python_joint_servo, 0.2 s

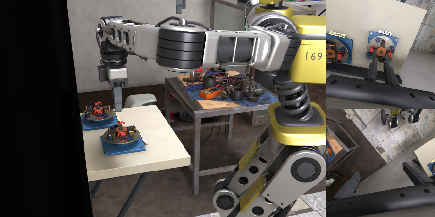R joints -6 130 27 107 -47 93 -150, 345 -313 306, 0 0 -100, 0 100 0, 110. L joints 104 49 -102 101 99 -87 76, 452 223 121, 0 0 -100, -42 91 0, 17. Torso joints 378. Base. Camera 168 1118 511, 16 -90 -40, -99 -17 -1
right.servo_j([-0.109, 2.265, 0.471, 1.867, -0.820, 1.624, -2.615])
right.gripper.move(0.110)
left.servo_j([1.820, 0.856, -1.776, 1.767, 1.725, -1.522, 1.328])
left.gripper.move(0.017)
torso.move(0.378)
base.move(0.000, 0.000, 0.000)

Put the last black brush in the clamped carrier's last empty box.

right.servo_j([-0.109, 2.265, 0.470, 1.869, -0.821, 1.622, -2.614])
left.servo_j([1.918, 0.866, -1.747, 1.848, 1.807, -1.595, 1.402])
left.gripper.move(0.055)
